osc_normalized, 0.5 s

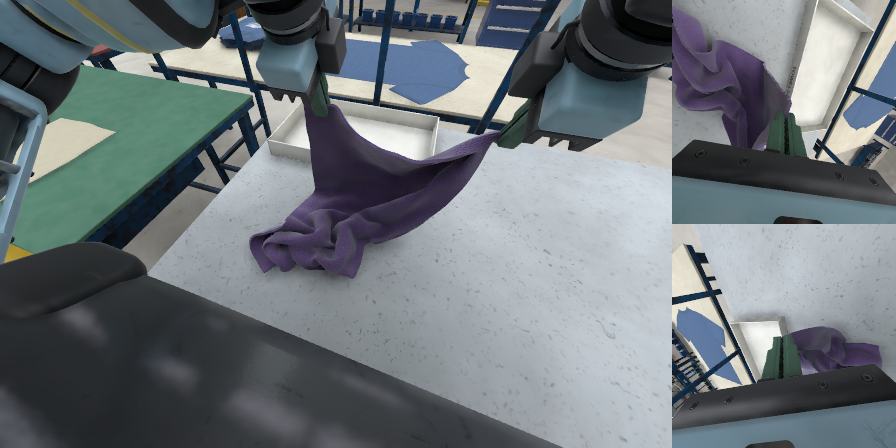R 514 -93 253, 48 0 -88, -88 -2 -48, 2. L 516 162 246, 46 1 -89, 89 1 46, 3. Base. Head 20 54. Camera 204 25 412, 55 20 -81, 34 -94 0

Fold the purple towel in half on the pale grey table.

[0.002, 0.000, 0.003, 0.000, 0.000, 0.000, 1.00, -0.001, -0.006, 0.007, 0.003, -0.002, -0.005, 1.00, 0.000, 0.000, 0.000, 0.000, 0.000]
